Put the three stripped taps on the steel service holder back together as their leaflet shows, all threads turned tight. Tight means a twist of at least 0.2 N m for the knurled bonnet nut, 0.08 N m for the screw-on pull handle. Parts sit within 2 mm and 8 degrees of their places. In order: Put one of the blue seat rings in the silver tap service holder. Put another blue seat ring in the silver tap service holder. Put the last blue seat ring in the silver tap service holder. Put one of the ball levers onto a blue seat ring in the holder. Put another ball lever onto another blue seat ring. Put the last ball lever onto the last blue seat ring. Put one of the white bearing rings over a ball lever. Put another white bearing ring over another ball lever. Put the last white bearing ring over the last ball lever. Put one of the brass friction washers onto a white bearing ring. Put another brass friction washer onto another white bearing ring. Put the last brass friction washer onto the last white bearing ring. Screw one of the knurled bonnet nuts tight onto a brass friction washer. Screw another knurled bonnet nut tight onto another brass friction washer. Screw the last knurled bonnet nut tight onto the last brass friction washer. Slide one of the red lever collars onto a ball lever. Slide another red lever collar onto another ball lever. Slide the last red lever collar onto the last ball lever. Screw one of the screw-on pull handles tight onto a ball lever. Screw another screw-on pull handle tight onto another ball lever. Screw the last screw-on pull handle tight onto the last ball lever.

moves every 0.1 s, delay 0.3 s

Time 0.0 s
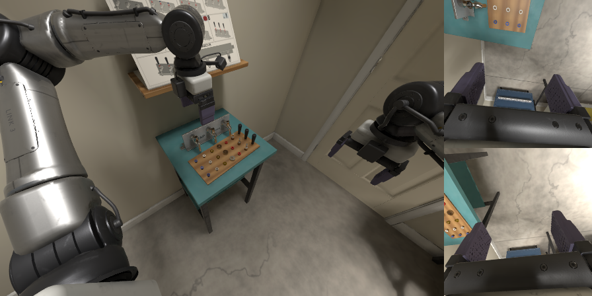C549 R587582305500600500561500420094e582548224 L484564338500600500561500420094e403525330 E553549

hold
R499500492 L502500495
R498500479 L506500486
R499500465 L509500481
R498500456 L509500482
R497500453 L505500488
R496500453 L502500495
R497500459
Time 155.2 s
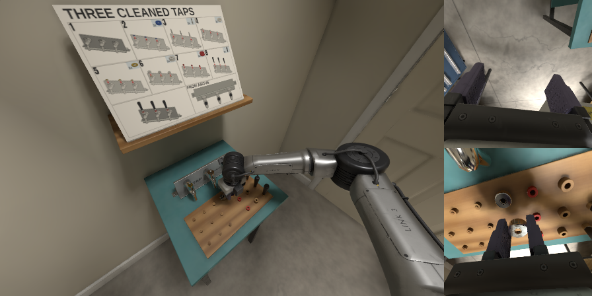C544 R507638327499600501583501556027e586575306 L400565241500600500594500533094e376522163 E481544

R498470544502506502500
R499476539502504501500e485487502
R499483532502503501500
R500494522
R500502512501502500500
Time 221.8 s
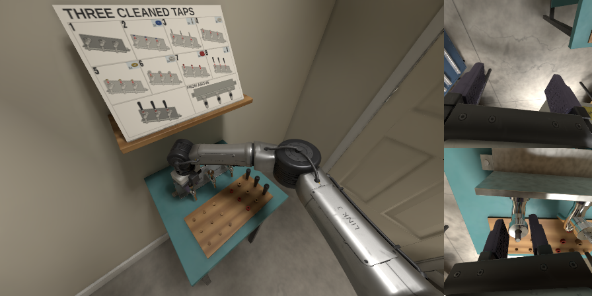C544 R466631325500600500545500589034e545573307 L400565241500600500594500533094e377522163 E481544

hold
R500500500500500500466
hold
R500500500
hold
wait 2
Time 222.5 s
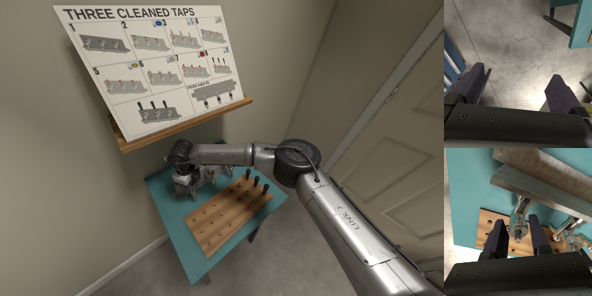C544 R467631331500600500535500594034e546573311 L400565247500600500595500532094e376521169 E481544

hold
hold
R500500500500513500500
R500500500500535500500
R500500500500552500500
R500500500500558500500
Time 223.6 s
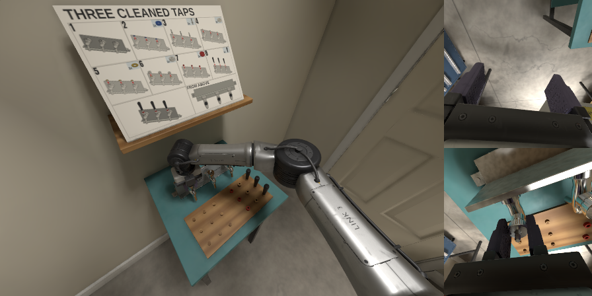C544 R467631331500600500596500527026e546573311 L400565247500600500595500532094e376521169 E481544

R499500500500559500500
R499500500500559501500
R499500500500559501500
R499500500500559501500e500496500
R499500500500559500500
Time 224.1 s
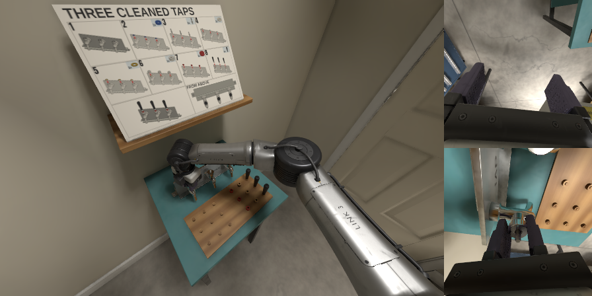C544 R466631325500600500572500431026e545572307 L400565241500600500594500533094e377522163 E481544

R499500500500558500500
R499500500500559500500
R499500500500559501500
R499500501500559501500
R499500501500559500500e499494499
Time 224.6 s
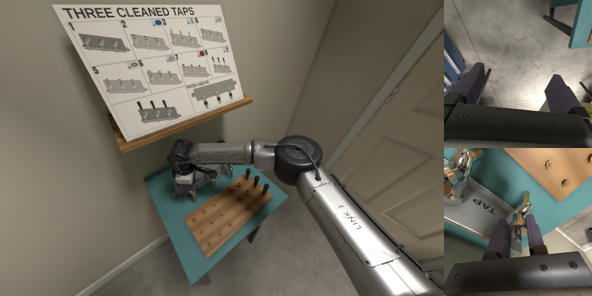C544 R466631325500600500477500403026e545570307 L400565241500600500594500533094e377522163 E481544

R499500501500559500500
R499500501500558500500
R499500501500559500500
R499500501500559500500
R499500501500559500500
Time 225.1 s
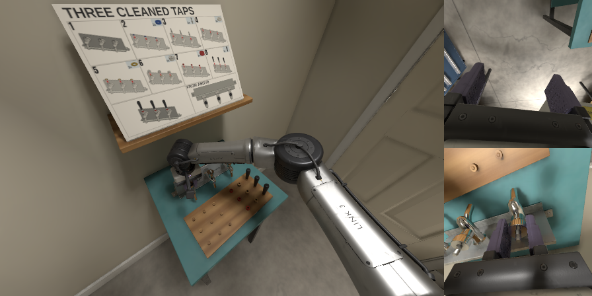C544 R466631325500600500404500471026e544568307 L400565241500600500594500533094e377522163 E481544

R499500501500559500500
R499500500500559500500
R499500500500559500500e497493499
R499500500500559500500
R499500500500546500500
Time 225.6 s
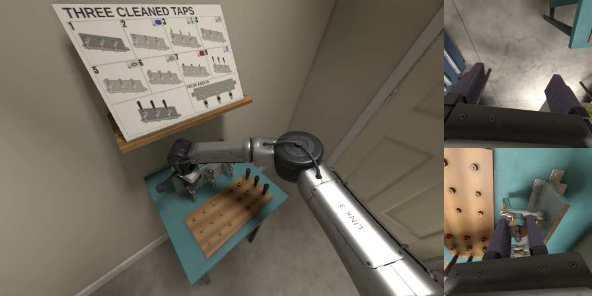C544 R466631325500600500427500568026e544567306 L400565241500600500594500533094e377522163 E481544

R499500500500524500500
hold
hold
hold
R499500500500500500510
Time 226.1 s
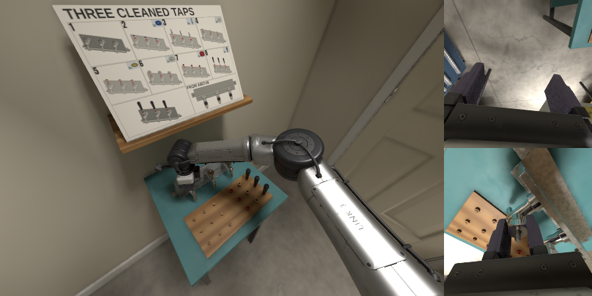C544 R466631325500600500491500600026e543565306 L400565241500600500594500533094e377522163 E481544

R499500500500500500508
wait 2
R500500500500499500500
hold
R501500501500487500500
R500500501500465500500
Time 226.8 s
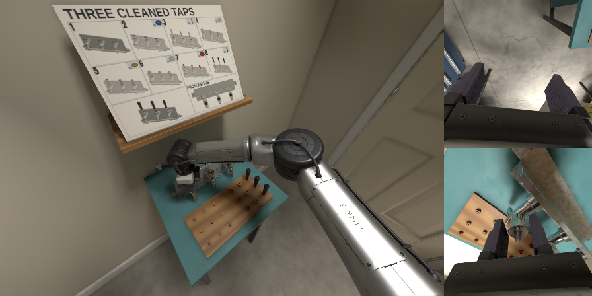C544 R466631325500600500492500600034e543565306 L400565241500600500594500533094e377522163 E481544

R500500500500448500500
R500500500500442500500
R500500500500441500500
R500500500500441500500
R500500500500441500500
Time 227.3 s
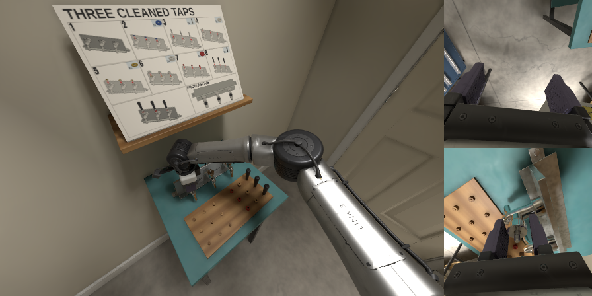C544 R466631325500600500443500582034e544567306 L400565241500600500594500533094e377522163 E481544

R500500500500442500500
R500500500500442500500
R500500500500441500500
R500500500500441500500e501500500
R500501500500441500500
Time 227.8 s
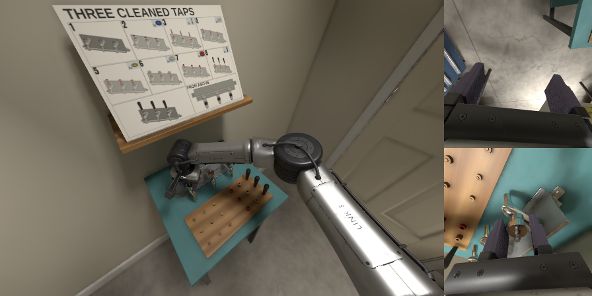C544 R466631325500600500400500493034e544569307 L400565241500600500594500533094e377522163 E481544

R500500500500441500500
R500500500500441500500
R500500500500441500500
R500500500500442500500
R500500500500442500500
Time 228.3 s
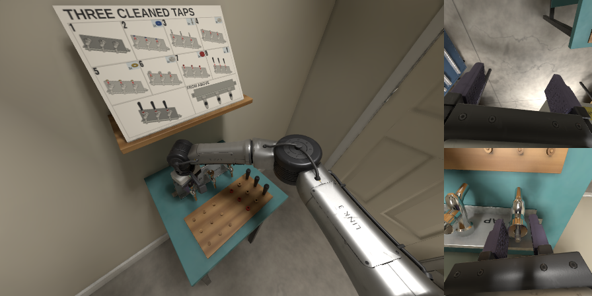C544 R467631331500600500456500410034e545570311 L400565247500600500595500532094e376521169 E481544

R500500500500441500500
R500500500500441500500
R500500500500441500500
R500500500500441500500
R500500500500441500500
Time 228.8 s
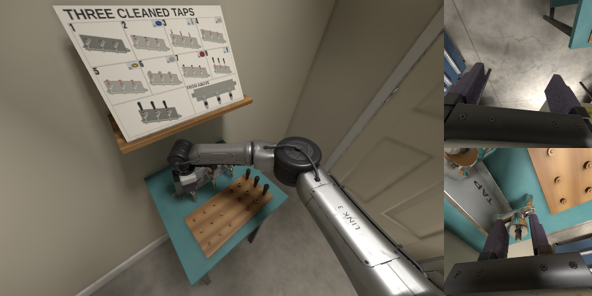C544 R467631331500600500555500417034e546572311 L400565247500600500595500532094e376521169 E481544

R500500500500442500500
R500500500500442500500
R500500500500441500500e499499501
R500500500500441499500
R500500500500441499500
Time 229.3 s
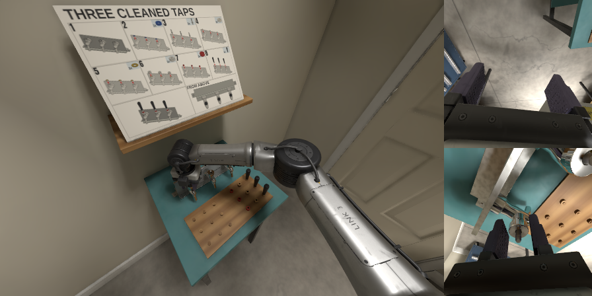C544 R467631331500600500600500505034e546573311 L400565247500600500595500532094e376521169 E481544

R500500500500441500500
R500500500500454500500
R500500500500476500500
hold
hold
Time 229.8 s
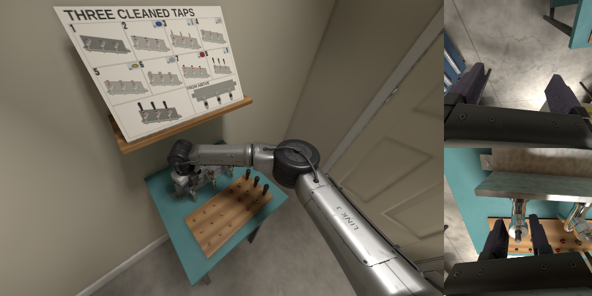C544 R467631331500600500546500589034e546574311 L400565247500600500595500532094e376522169 E481544

hold
R500500500500500500466
hold
hold
hold
hold
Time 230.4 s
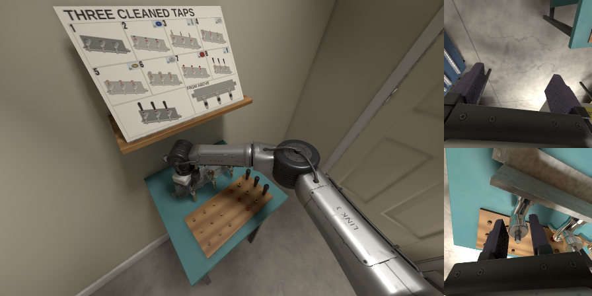C544 R467631331500600500535500594034e546574311 L400565247500600500595500532094e376522169 E481544

R500500500
R500500500500512500500
R500500500500534500500
R500500500500551500500
R500500500500556500500
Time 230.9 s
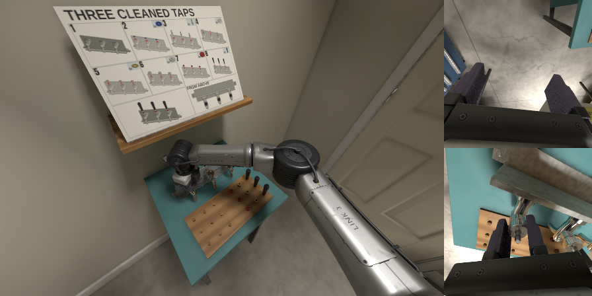C544 R467631331500600500540500592027e546574311 L400565247500600500595500532094e376521169 E481544

R500500500500557500500e501496501
R500500499500557500500
R500500499500557500500
R500500499500557500500
R500500499500557500500
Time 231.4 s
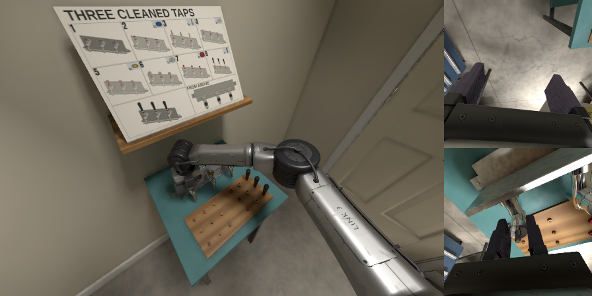C544 R467631331500600500598500520026e546573311 L400565247500600500595500532094e376521169 E481544

R500500499500557500500
R499500499500557500500
R499500500500557500500e499495500 Le501500500
R499500500500557500500
R499500500500557500500
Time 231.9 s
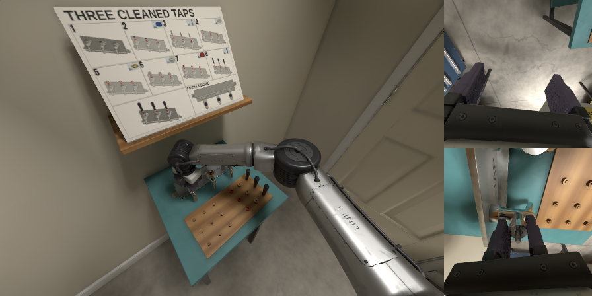C544 R468631331500600500569500427026e546573311 L400565247500600500595500532094e376522169 E481544

R499500500500557500500
R499500500500558500500
R500501500500559500500
R500501500500558500500
R500501500500558500500e500494499
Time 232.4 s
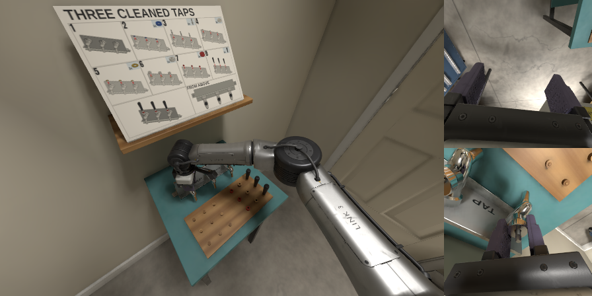C544 R467631331500600499486499401028e546571311 L400565247500600500595500532094e376521169 E481544

R500500500500558500500
R501500499500546500500
R500500499500524500500
hold
hold
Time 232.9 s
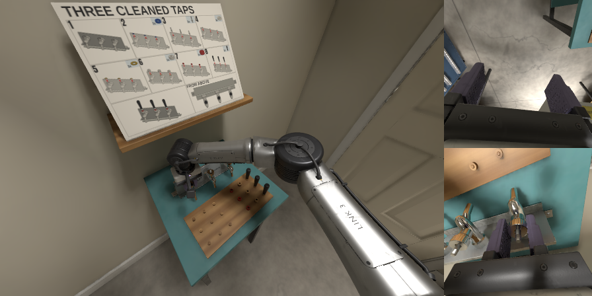C544 R466631325500600500407500464028e544568306 L400564241500600500594500533094e377521162 E481544

R500500501500500500510
R500500501500500500508
hold
hold
hold
hold
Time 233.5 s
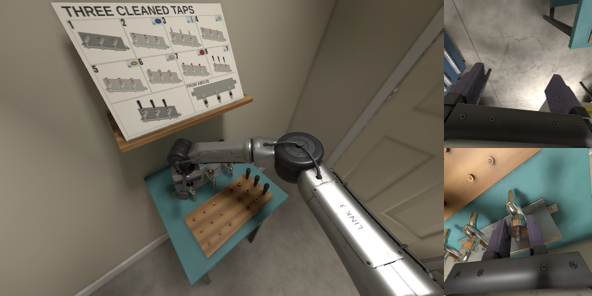C544 R466631325500600500405500470035e544568307 L400564241500600500594500533094e377521163 E481544

R500500499500497500500
R500499500500480500500
R500498500500462500500
R500498500500452500500
R500498500500450500500
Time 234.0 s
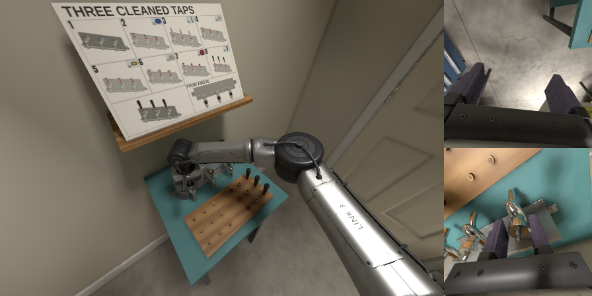C544 R466630325500600500408500460035e545568307 L400564241500600500594500533094e377521163 E481544

R500498500500449500500
R500498500500449500500
R500498500500449500500
R500498500500449500500
R500498500500449500500
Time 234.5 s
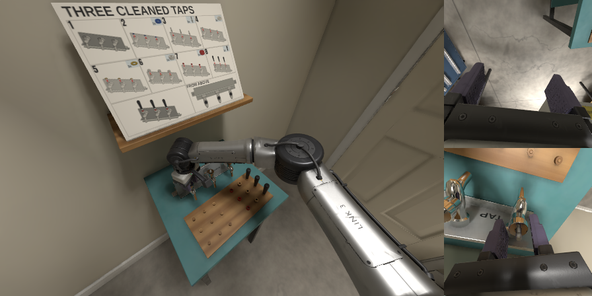C544 R466629325500600500464500407035e545569307 L400564241500600500594500533094e377521163 E481544

R500498500500450500500e500498500
R500497500500449500500
R499497500500449500500
R500498500500449500500
R500497500500452500500
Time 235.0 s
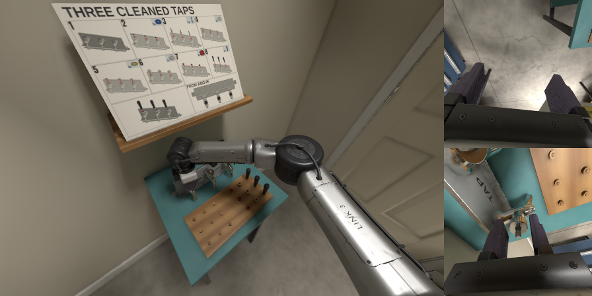C544 R466628325500600500559500419035e545570307 L400564241500600500594500533094e377521163 E481544

R501491500500467500500
R503486499500482500500
R509482498500490500500
R517483496500490500500
R529493494500487500500
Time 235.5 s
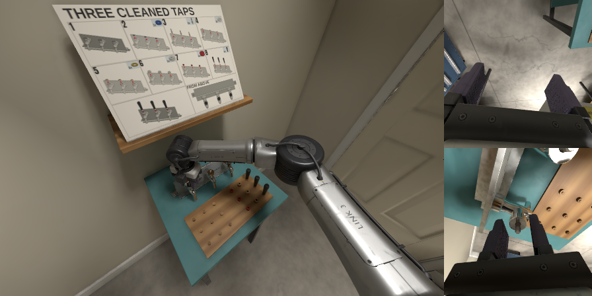C544 R467625325500600500596500474035e546570307 L400565241500600500594500533094e377522163 E481544

R538506491500485500500
R544515490500483499500
R546518489500481499500
R546519489499481500500
R547520489499481500500e545507496
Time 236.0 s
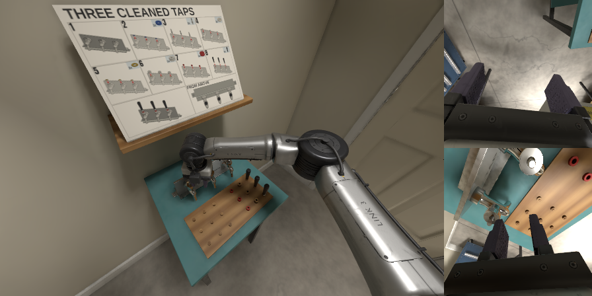C544 R482624322500600500600500498035e562568309 L400565241500600500594500533094e377522163 E481544

R547520489500481500500e546504493
R547519489500480500500
R547519489499480499500
R546518490500481499500
R540521491500483500500
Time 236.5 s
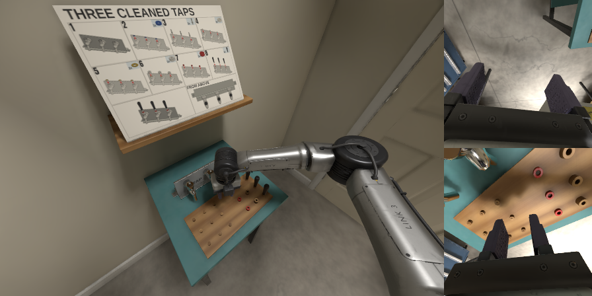C544 R506634316499600500595500532035e586572306 L400566241500600500594500533094e377523162 E481544

R532521492500486500500
R521518495500490499500
R510514498500493500500
R504509500500496500500
R501506500499498500500
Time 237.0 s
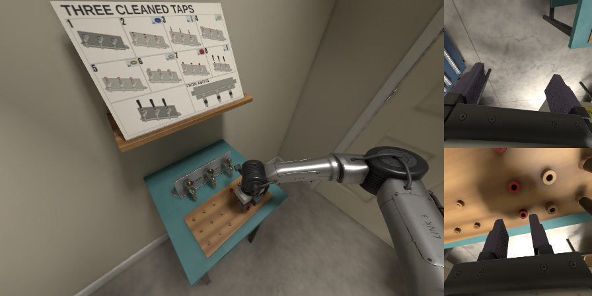C544 R525643312500600500582500557035e603575301 L400564241500600500594500533094e377521163 E481544

R500503500
hold
hold
R500507500500500500495
R500514501
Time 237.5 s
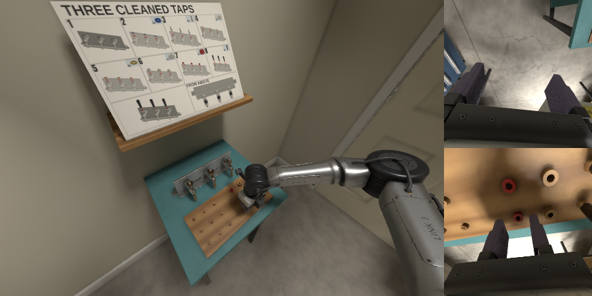C544 R526646312500600499580500560035e603577300 L400564241500600500594500533094e377521163 E481544

R500515501
R500511500
R500507500
R500504500
R500502500
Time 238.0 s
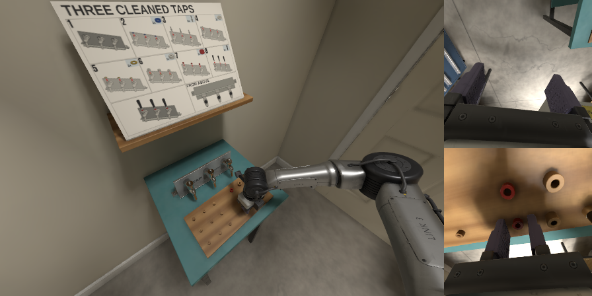C544 R526651312500600499580501560030e603579301 L400564241500600500594500533094e377521163 E481544

hold
hold
hold
R500500500501500500470
hold
hold
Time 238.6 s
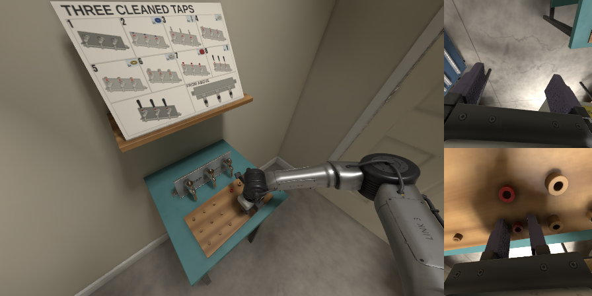C544 R526652312500600499580500560030e603580301 L400564241500600500594500533094e377521163 E481544

hold
hold
hold
hold
hold
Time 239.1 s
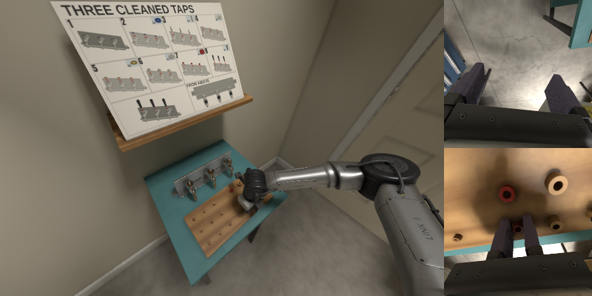C544 R526652312500600500580500560017e603580301 L400564241500600500594500533094e377521163 E481544

R500494500
R500485501
R497477507
R493474517500501500500
R487473528500503500500
R482471539501505501500
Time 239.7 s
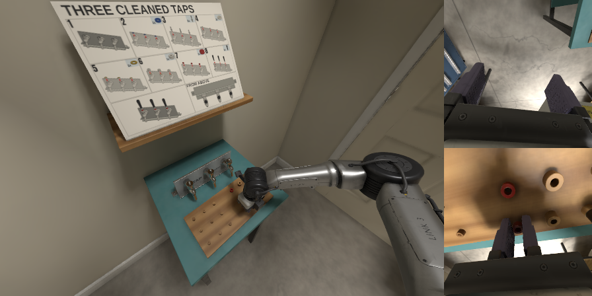C544 R526647313500600500580500560016e603578300 L400564241500600500594500533094e377521163 E481544

R480470545502505501500
R480469547502505502500e474484509
R479470546502505502500
R479470546503506501500
R481473543502505501500
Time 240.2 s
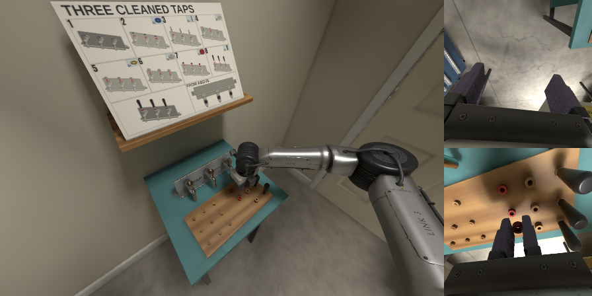C544 R517632332498600502584501554016e593571304 L400564241500600500594500533094e377521163 E481544

R483478539502504501500
R487487530502503501500
R491498520
R496505510501502500500
R499506504
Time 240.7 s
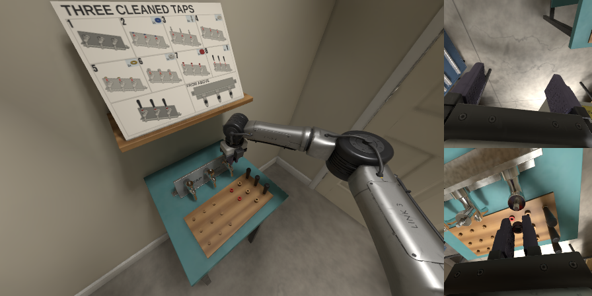C544 R507620353496600505588501547016e578567308 L400564241500600500594500533094e377521163 E481544

R500503501
hold
hold
hold
R500503500497500498500
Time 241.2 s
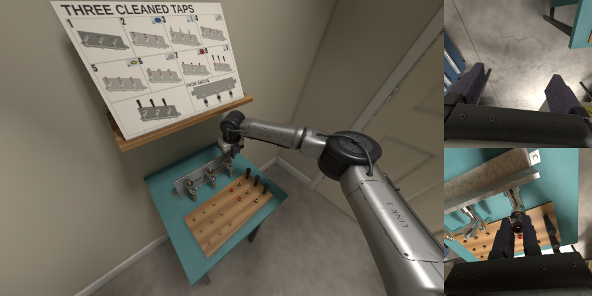C544 R506621356496600506589501546016e576568308 L400564241500600500594500533094e377521163 E481544

R500506500494500496500
R499509500
R500509500
R500509500
R500507500
R500504500
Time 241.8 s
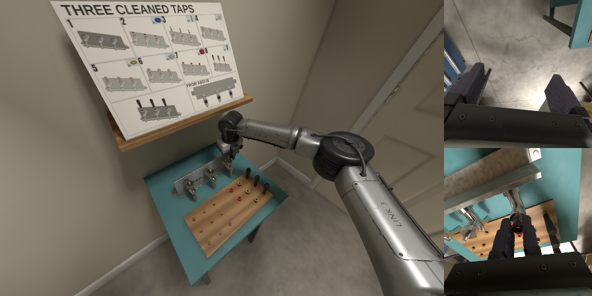C544 R506624356500600500589500546016e573570308 L399564241500600500594500533094e377521162 E481544

R500503500
hold
hold
hold
R500500500500500500514
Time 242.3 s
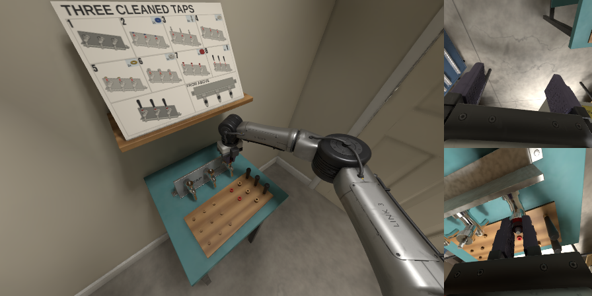C544 R506627356500600500589500546016e572571308 L400564241500600500594500533094e377521163 E481544

hold
hold
hold
hold
hold
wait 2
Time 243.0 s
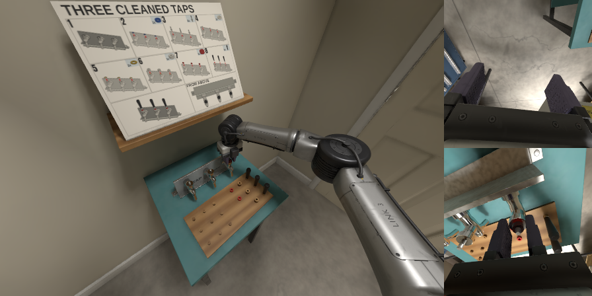C544 R506627356500600500589500546030e572571308 L400564241500600500594500533094e377521163 E481544

R500495499500499500500
R501486498
R503485493500498500500
R505493485500497500500
R509507474499496500500
R512519464499496500500
R515527457500495500500e531505494
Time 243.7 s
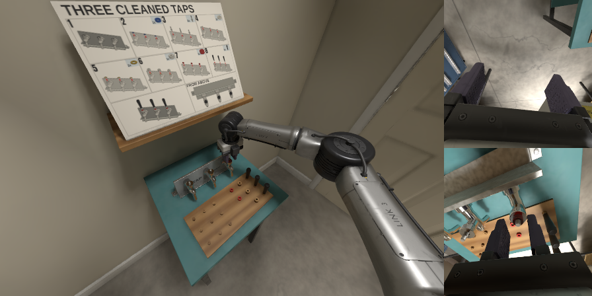C544 R507622354500600500588500548030e576568308 L400564241500600500594500533094e377521163 E481544

R516530453500494500500e531507493
R515530455500494500500
R513531460499495500500
R510527469499496500500
R506522481499497500500
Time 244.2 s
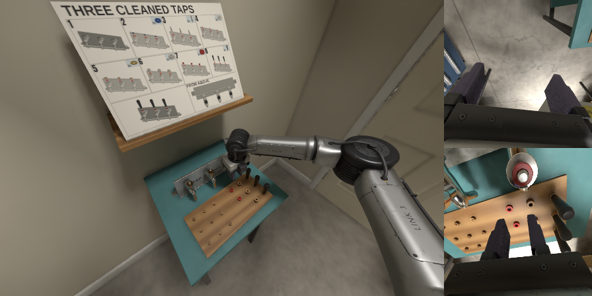C544 R514633334500600501583500555030e590572305 L400564241500600500594500533094e377521163 E481544

R502515492500498500500
R501510497
R501505499500499500500
hold
hold
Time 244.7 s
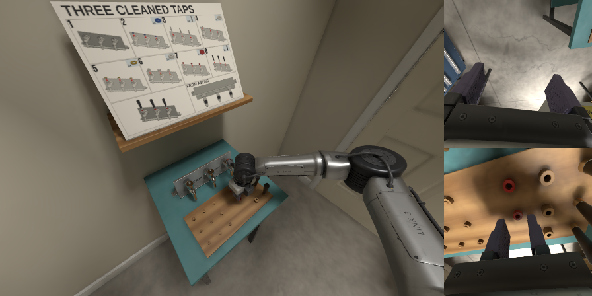C544 R517645323500600500580500560030e594577304 L400564241500600500594500533094e377521163 E481544

hold
R499508500
R500515500
R500516500
R500511501
R500507501
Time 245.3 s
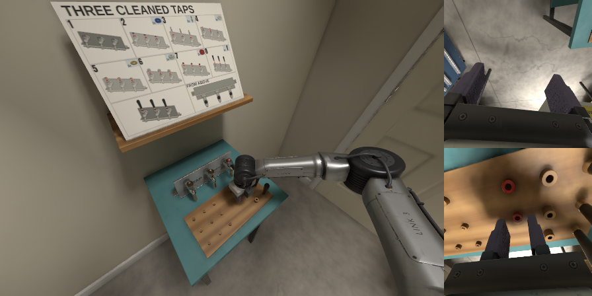C544 R518648322500600500579500561030e594579304 L400564241500600500594500533094e377521163 E481544

R500504500
hold
hold
hold
R500500500500500500470
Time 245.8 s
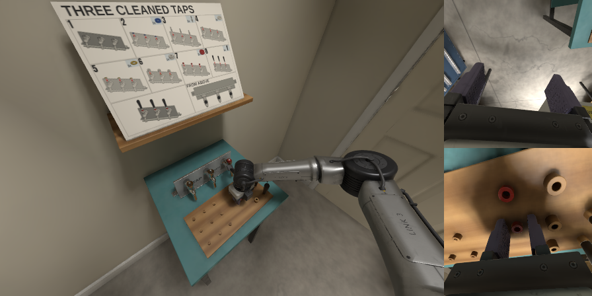C544 R518652322500600500580500561030e593581304 L400564241500600500594500533094e377521163 E481544

hold
hold
hold
hold
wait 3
R500494500
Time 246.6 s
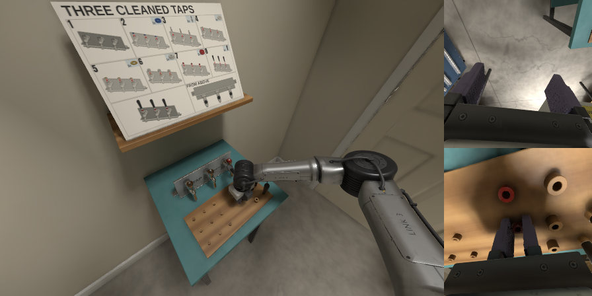C544 R518652322500600500580500561016e593581304 L400564241500600500594500533094e377521163 E481544

R499484500
R493474503
R484469508501500500500
R473465512501500501500e478482508
R464462515502500501500e471481508
R460460517502500501500e464480508
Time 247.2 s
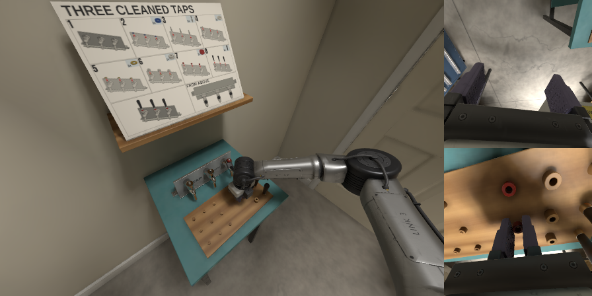C544 R516645323500600500580500561016e592577305 L400564241500600500594500533094e377521163 E481544

R459460518502500502500
R463466518502500502500
R469474518
R477485517
R485493514501500501500
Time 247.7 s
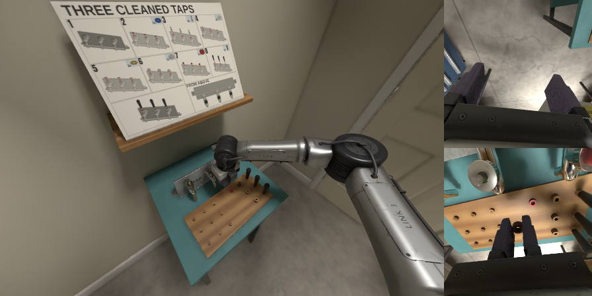C544 R497625331497600503580500561016e575567308 L400564241500600500594500533094e377521163 E481544

R490500512
R492504511
R493505508501500500500
R496504505
R499503502
